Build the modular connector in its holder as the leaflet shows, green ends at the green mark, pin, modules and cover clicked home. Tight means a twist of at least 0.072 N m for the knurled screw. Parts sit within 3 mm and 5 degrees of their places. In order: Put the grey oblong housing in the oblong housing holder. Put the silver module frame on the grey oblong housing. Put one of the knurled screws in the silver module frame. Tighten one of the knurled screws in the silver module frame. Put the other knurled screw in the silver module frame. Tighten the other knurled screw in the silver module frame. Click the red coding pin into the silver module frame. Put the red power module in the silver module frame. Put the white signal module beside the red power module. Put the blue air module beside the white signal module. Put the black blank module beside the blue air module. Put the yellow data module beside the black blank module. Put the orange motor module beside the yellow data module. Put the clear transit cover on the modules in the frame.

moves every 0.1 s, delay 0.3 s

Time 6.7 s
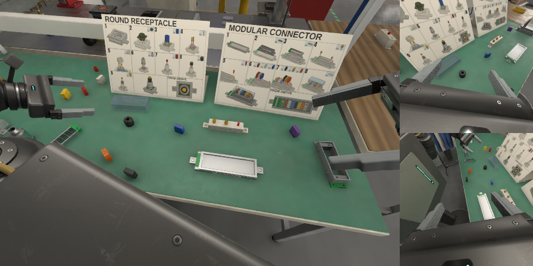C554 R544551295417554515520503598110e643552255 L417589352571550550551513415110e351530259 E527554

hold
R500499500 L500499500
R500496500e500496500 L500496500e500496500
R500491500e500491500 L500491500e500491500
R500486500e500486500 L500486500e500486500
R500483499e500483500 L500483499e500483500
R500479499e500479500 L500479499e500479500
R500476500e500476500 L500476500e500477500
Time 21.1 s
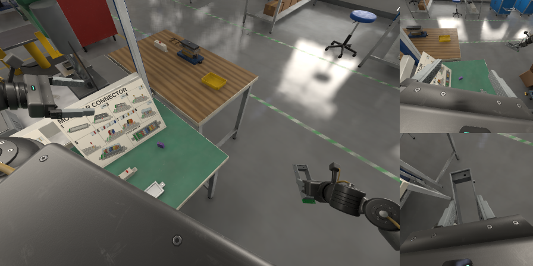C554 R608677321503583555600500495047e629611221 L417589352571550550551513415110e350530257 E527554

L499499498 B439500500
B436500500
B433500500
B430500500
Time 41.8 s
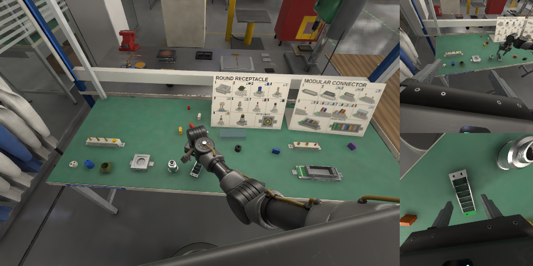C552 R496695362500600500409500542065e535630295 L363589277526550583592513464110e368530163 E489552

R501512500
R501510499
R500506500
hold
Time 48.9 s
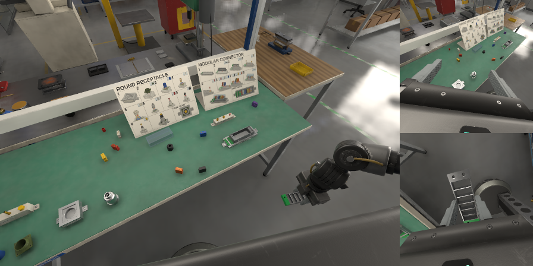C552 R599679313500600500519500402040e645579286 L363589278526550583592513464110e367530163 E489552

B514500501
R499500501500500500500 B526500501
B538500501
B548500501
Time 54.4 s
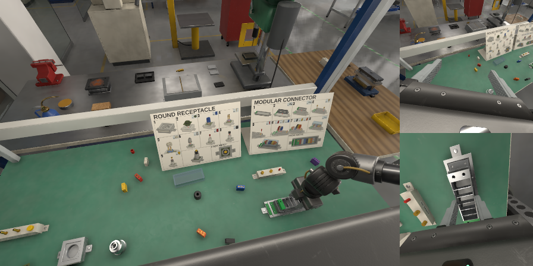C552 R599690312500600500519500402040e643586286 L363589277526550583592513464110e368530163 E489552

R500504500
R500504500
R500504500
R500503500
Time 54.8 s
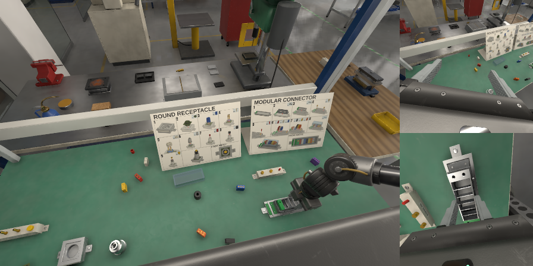C552 R599693313501600501519501402040e643587286 L363589277526550583592513464110e368530163 E489552

R500503500
R500503500
hold
R500501500
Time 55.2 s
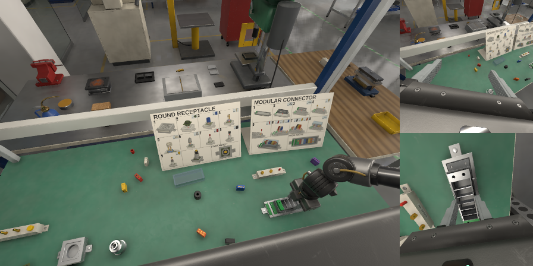C552 R599695313501600501519501402040e642589285 L363589277526550583592513464110e368530163 E489552

hold
hold
R500501500500500500517
hold
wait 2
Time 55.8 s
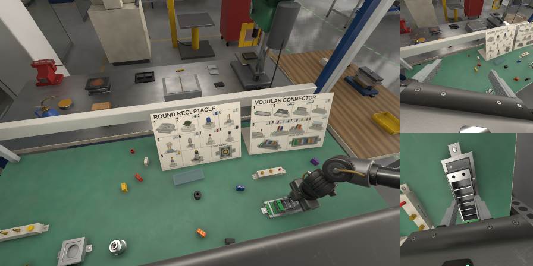C552 R599695313500600500519500402040e642589286 L363589277526550583592513464110e368530163 E489552

hold
hold
R500497500
R500493500
R500488500
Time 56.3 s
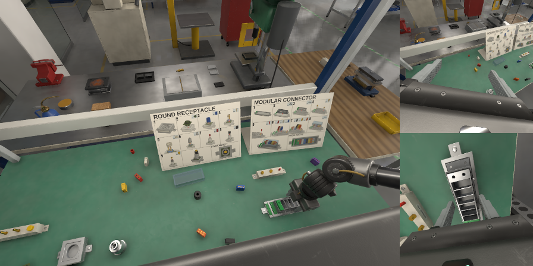C552 R599695313500600500519500402057e642589285 L363589277526550583592513464110e368530163 E489552

R500483500
R498480504
R493479510
R489484516500491500500
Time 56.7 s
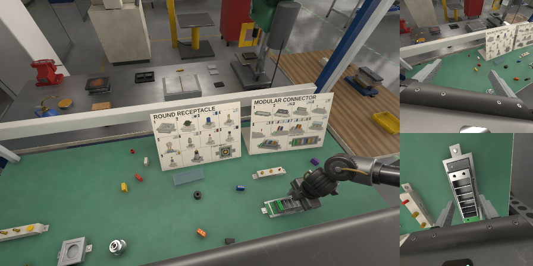C552 R599692313500600500519500402057e643587285 L363589277526550583592513464110e368530163 E489552

R487491521500476500500
R486496522500464499482
R486498522500458499500
R486499521500457500500
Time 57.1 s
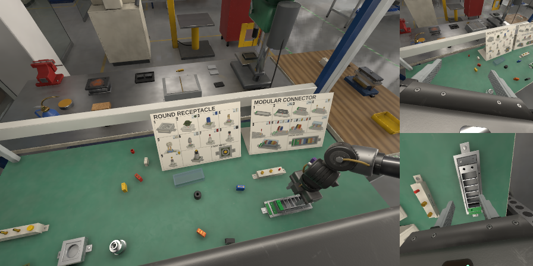C552 R596684318500600501528501404057e643585288 L363589277526550583592513464110e368530163 E489552

R486499521500456500500
R486499521500456500500
R486500521500457499500
R487500521500456499500
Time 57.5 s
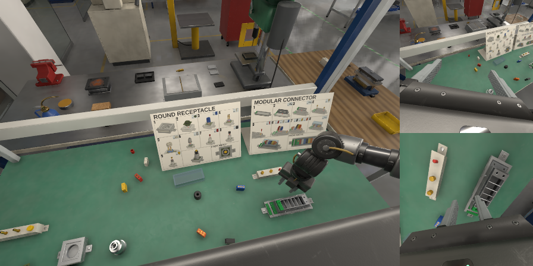C552 R590683327500600501578500438039e637589295 L363589277526550583592513464110e368530163 E489552

R486500521500456500500
R486501521500457500500
R487502521500457500500
R487503520500456500500
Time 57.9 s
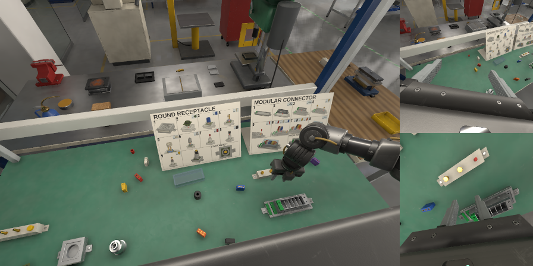C552 R584683336500600501600500497039e631591303 L363589277526550583592513464110e368530163 E489552

R487505520500456500500e483499519
R489509517500462500500
R493514513500472500500
R495514507500483500500
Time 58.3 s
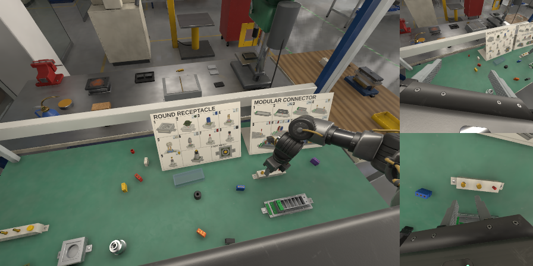C552 R577685345500600500577500564039e622592312 L363589277526550583592513464110e368530163 E489552

R499507502501493500500
R500501500
R501499499500500500500
hold
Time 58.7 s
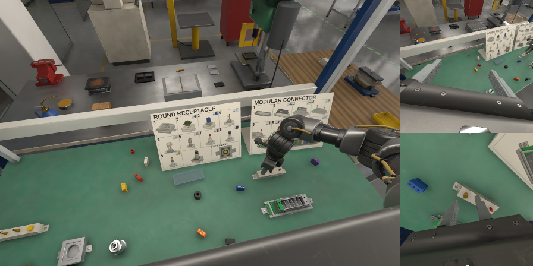C552 R575689349500600500556500583039e619594315 L363589277526550583592513464110e368530163 E489552

hold
R499508500500500500486
R499515500
R500516499
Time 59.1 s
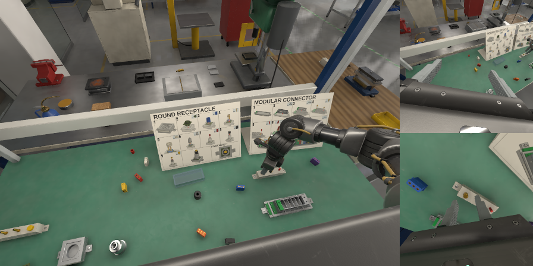C552 R575689349500600500556500583039e619594315 L363589277526550583592513464110e368530163 E489552

R500514500
R500513499
R500511499
hold
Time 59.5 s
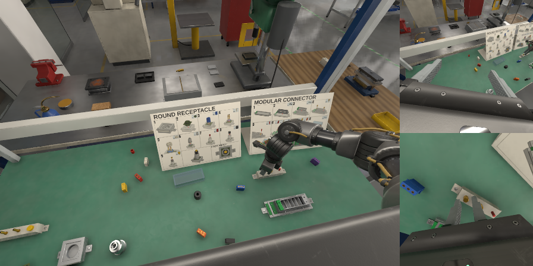C552 R575695349500600500556500583025e616597315 L363589277526550583592513464110e368530163 E489552

hold
R500500501
R500500500500500500484
hold
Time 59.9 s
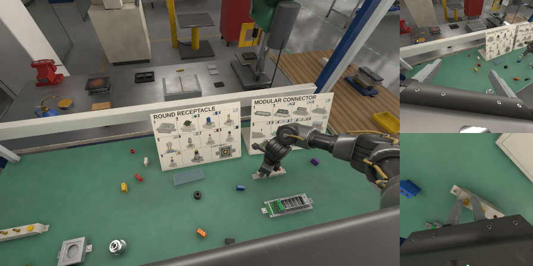C552 R575698349500600500556500583025e616598314 L363589277526550583592513464110e368530163 E489552

R500500500
hold
R500500500500500500496
R500500500500500500496
R500498500
R500494500
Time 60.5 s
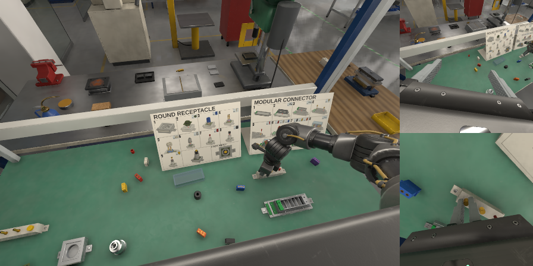C552 R575698349500600500556500583012e616598314 L363589277526550583592513464110e368530163 E489552

R500489501
R500485500
R500481500
R500480500
R500484500
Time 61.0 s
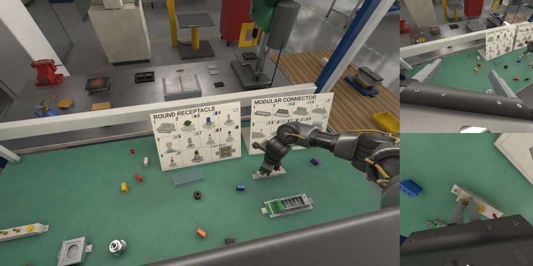C552 R575696349500600500556500583012e616597314 L363589277526550583592513464110e368530163 E489552

R500492500
hold
R500500500
hold
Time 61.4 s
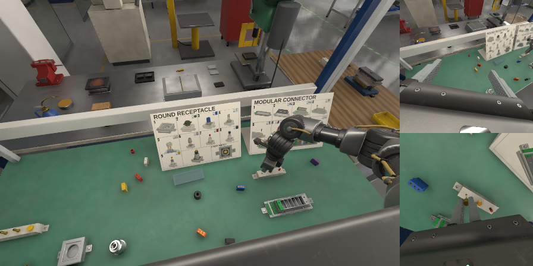C552 R575688349500600500556500583012e619593315 L363589277526550583592513464110e368530163 E489552

R501493498500499500500
R502480496500496499500
R505474489500486499500
R509479477501472498500
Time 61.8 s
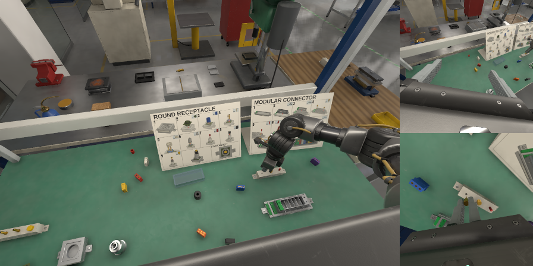C552 R575687349500600500555500583012e619593315 L363589277526550583592513464110e368530163 E489552

R513488464501461498500
R514495456500456499500
R512499454498457499500
R510500455498461500500
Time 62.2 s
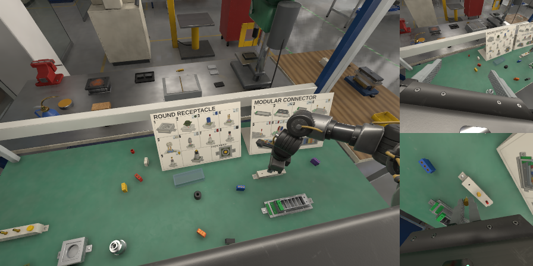C552 R578678342502600502529497596012e624588313 L363589277526550583592513464110e368530163 E489552

R507502459498466501500
R505506464498472501500
R503511472498479501500
R503516482499487501500
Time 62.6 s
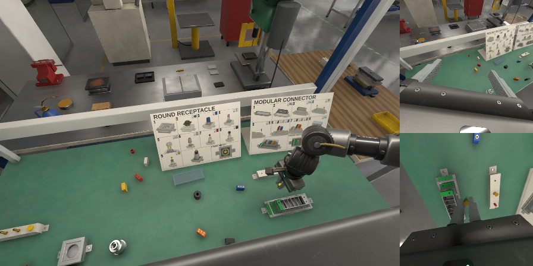C552 R583678323502600502470499595012e633585305 L363589277526550583592513464110e368530163 E489552

R502515490499494501500
R501509496
hold
hold
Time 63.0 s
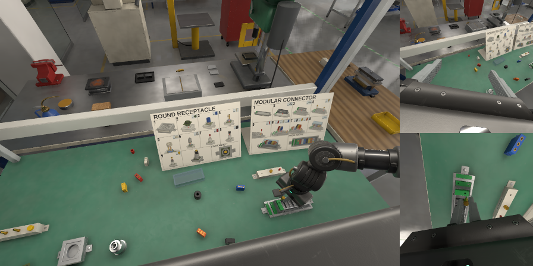C552 R584684312500600500445500583012e637586298 L363589277526550583592513464110e368530163 E489552

hold
R499500500
R499501501501499500500
R499503501
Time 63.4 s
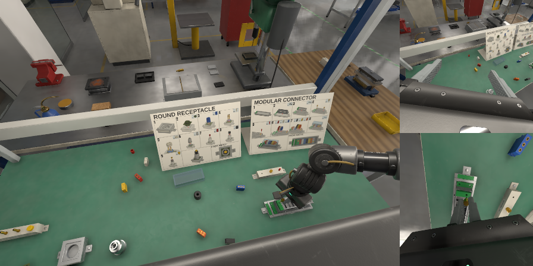C552 R584684312500600500445500583012e637586298 L363589277526550583592513464110e368530163 E489552

R499505500
R500505499
R500505500
R500505500
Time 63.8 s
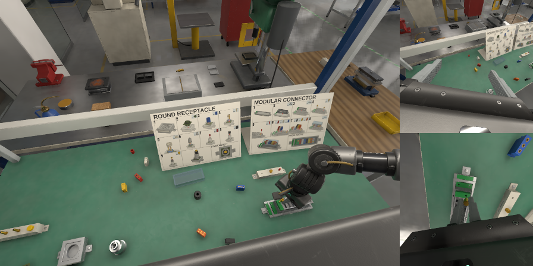C552 R583686312500600500444500583012e637587298 L363589277526550583592513464110e368530163 E489552

R500505500
R500505500
R500504500
R501503500
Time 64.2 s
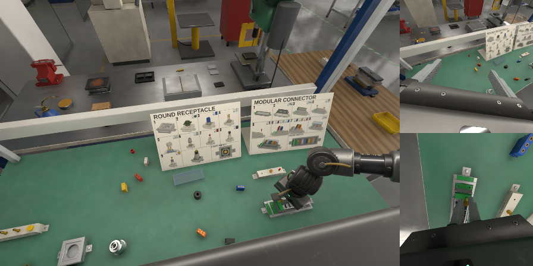C552 R584687312500600500444500583012e636588298 L363589277526550583592513464110e368530163 E489552

hold
R500500500
hold
hold
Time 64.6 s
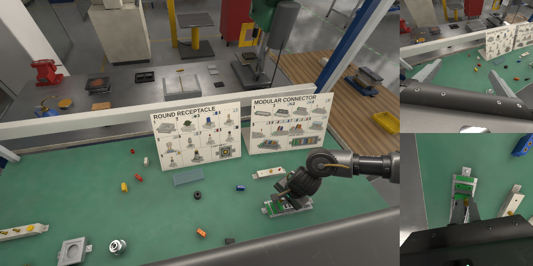C552 R584689312500600500444500583012e636588298 L363589277526550583592513464110e368530163 E489552

R500502500
R500504500
R500505500
R500505500
R500504500
R500503500500504500500
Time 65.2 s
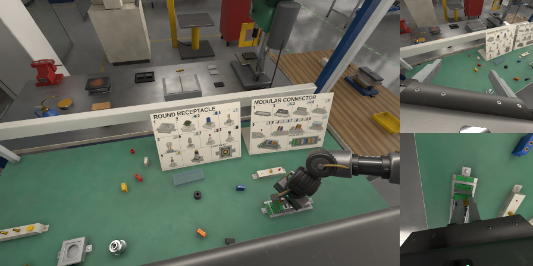C552 R584690312500600500444500583012e636589298 L363589277526550583592513464110e368530163 E489552

R500501500500523500500
R500501500500544500500
R500501500500555500500
R500501500500557500500
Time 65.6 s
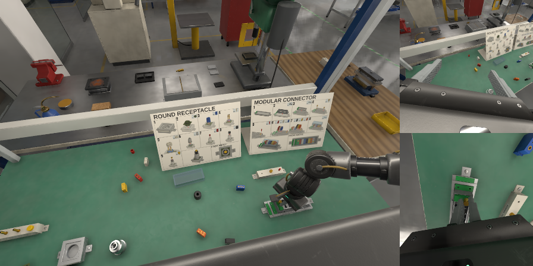C552 R584691312500600500446500584012e636590297 L363589277526550583592513464110e368530163 E489552

R500501500500557500500
R500501500500557500500
R500501500500557500500
R500501500500557500500e500502498
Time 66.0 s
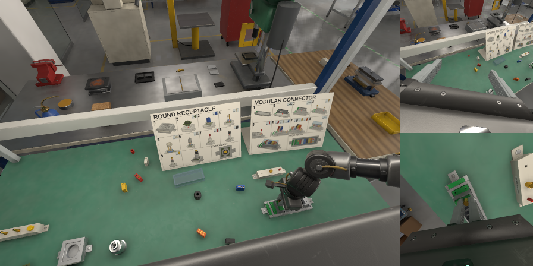C552 R584691312500600500514500599012e636591296 L363589277526550583592513464110e368530163 E489552

R500501500500557500500
R500501500501557500500
R500501500501557500500
R500501499500557500500
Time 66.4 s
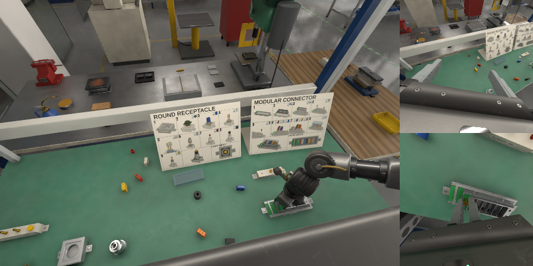C552 R584692312500600500582500557012e636593295 L363589277526550583592513464110e368530163 E489552

R500501499500557500500
R500501499500556500500
R500501500500557500500
R500501500500557500500
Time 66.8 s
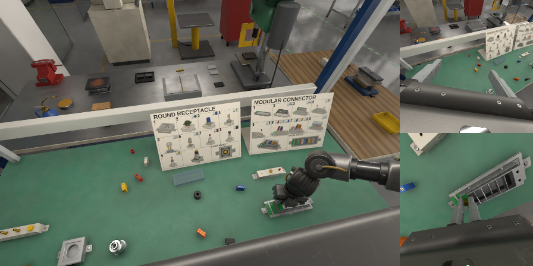C552 R584692312500600500597500477012e636594293 L363589277526550583592513464110e368530163 E489552

R499501500500557500500e500502499
R499501500501557500500
R499501500501557500500
R499501500500557501500
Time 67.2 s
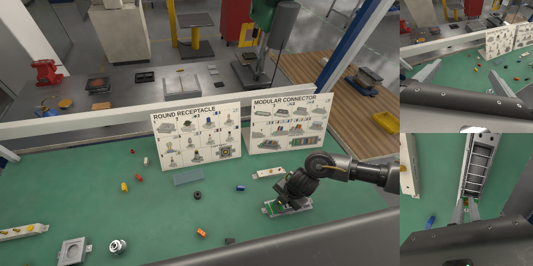C552 R584692312501600500550500413012e636596291 L363589277526550583592513464110e368530163 E489552

R500501500500557501500
R500501500500557500500
R500501500500556500500
R500501500501557500500
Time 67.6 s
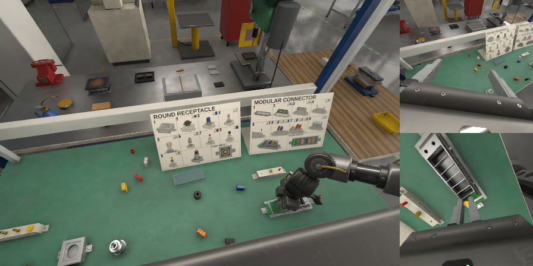C552 R584692312501600500469500405012e635597290 L363589277526550583592513464110e368530163 E489552

R500501500501557500500
R500501500500557500500
R500501500500556500500
R500501500501553500510
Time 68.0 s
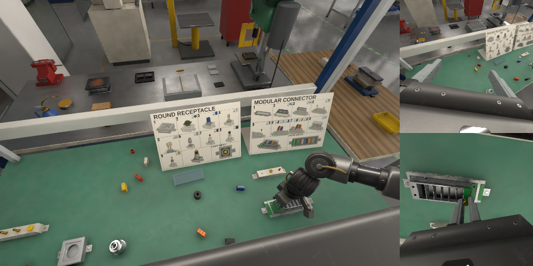C552 R584692312501600500409500458012e635599288 L363589277526550583592513464110e368530163 E489552

R500501500500534500509
R500500500500513500500
hold
R500500500500496500500
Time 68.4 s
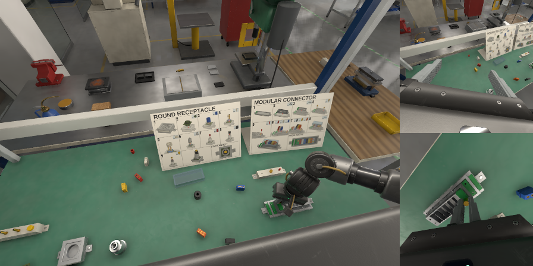C552 R584692312501600500407501537012e635601286 L363589277526550583592513464110e368530163 E489552

R500500500500477500500e502495504
R500500500500456500500
R501500500500446500500
R500500500500443500500
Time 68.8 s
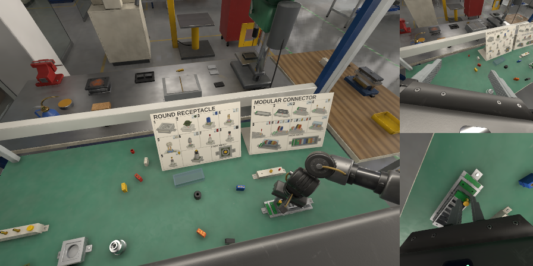C552 R584692312501600500411501545021e635601286 L363589277526550583592513464110e368530163 E489552

R500500500500443500500
R500500500499443500500
R500500500499443500500
R500500501500443500500
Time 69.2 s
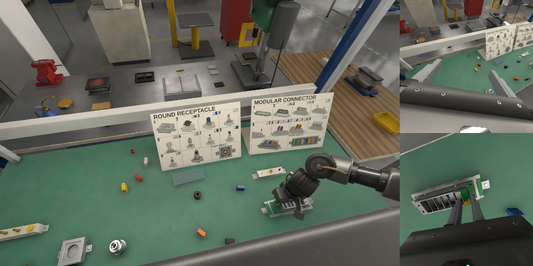C552 R584692312500600500403501476021e635599288 L363589277526550583592513464110e368530163 E489552

R500500500500443500500
R500500500500444500500
R500500500500443500500
R500500500500443500500
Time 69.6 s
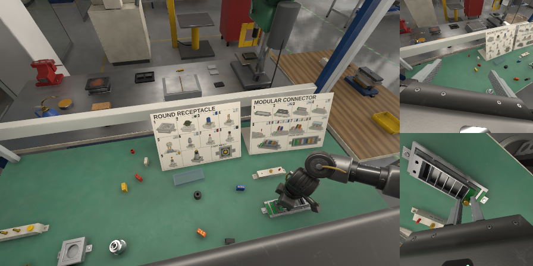C552 R584692312500600500453500412021e635597289 L363589277526550583592513464110e368530163 E489552

R500500499500443500500
R500499500500444500500
R500500500500443500500e500494506
R500500500500443500500
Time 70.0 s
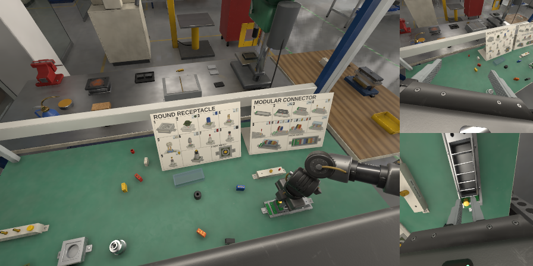C552 R584692312500600500534500406021e636596291 L363589277526550583592513464110e368530163 E489552

R500500500500443500500
R500500500500443500500
R500500500500444500500
R500500500500444500500
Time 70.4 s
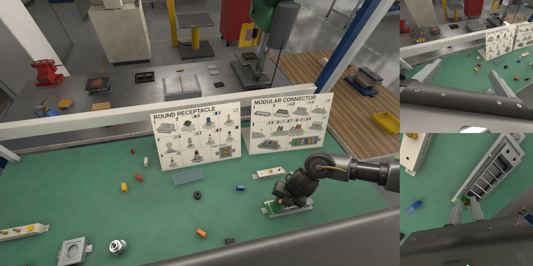C552 R584692312500600500596500472021e636594293 L363589277526550583592513464110e368530163 E489552

R500499500500443500500
R501500500500443500500
R500500500500443500500
R500500500500443500500
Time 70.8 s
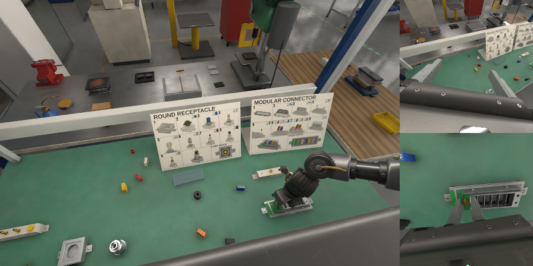C552 R584692312500600500591500542021e636593294 L363589277526550583592513464110e368530163 E489552

R500500500500443500500
R500500500500444500500
R500500500500444500500
R500500500500447499500
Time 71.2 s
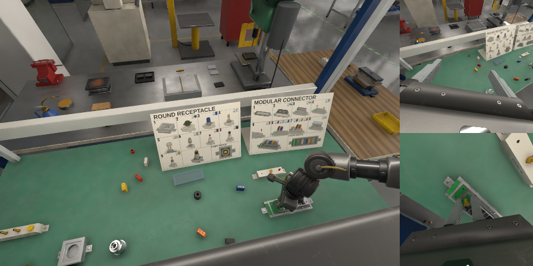C552 R584692312500600500529500596021e636592296 L363589277526550583592513464110e368530163 E489552

R500499500500466500500
hold
hold
hold
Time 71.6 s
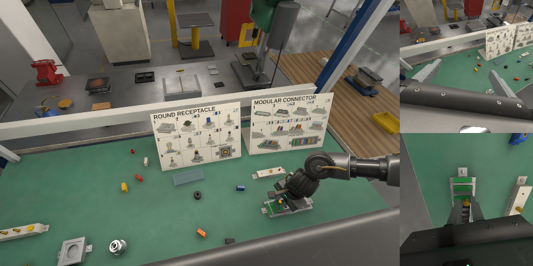C552 R584692312500600501451500587021e635591297 L363589277526550583592513464110e368530163 E489552

R500501500
R500501500499500500488
hold
hold
hold
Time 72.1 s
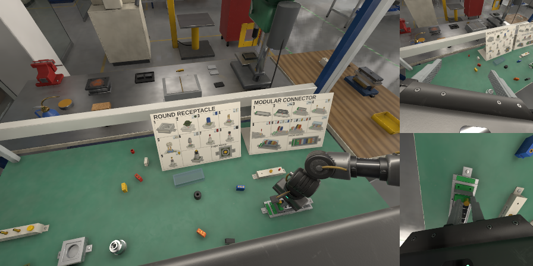C552 R584692312500600500442500581021e636590297 L363589277526550583592513464110e368530163 E489552

R500500500500504500500
R500500500500523500496
R500500500500544500500e500501500
R500500500500554499500
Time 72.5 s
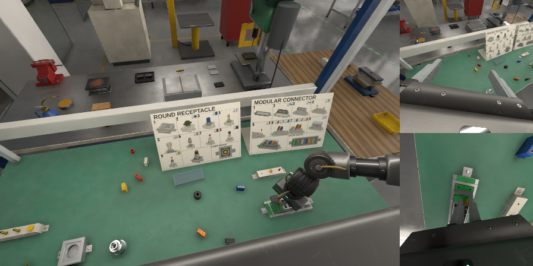C552 R584692312500600500441500581012e635590297 L363589277526550583592513464110e368530163 E489552

R500500500500556499500
R500500500500557500500
R500500500500557500500
R500500500500557500500
